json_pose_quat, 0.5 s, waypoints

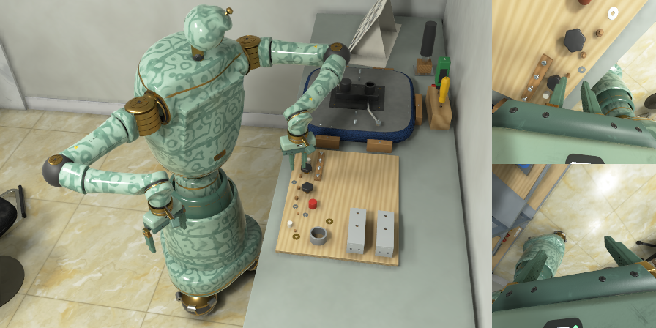R 359 -408 109, -1 0 -100, 0 -100 0, 110. L 430 111 79, 0 1 -100, -59 -81 0, 28. Base. Camera 1353 -1008 1367, -55 52 -66, 72 69 -6
{"right": {"position": [0.359, -0.408, 0.109], "rotation": [0.000, 1.000, 0.001, -0.005], "gripper": 0.110}, "left": {"position": [0.430, 0.111, 0.079], "rotation": [0.003, -0.951, 0.308, 0.003], "gripper": 0.028}, "base": [0.000, 0.000, 0.000]}

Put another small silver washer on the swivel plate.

{"right": {"position": [0.358, -0.408, 0.110]}, "left": {"position": [0.430, 0.093, 0.061], "rotation": [-0.001, -0.947, 0.321, -0.005]}}
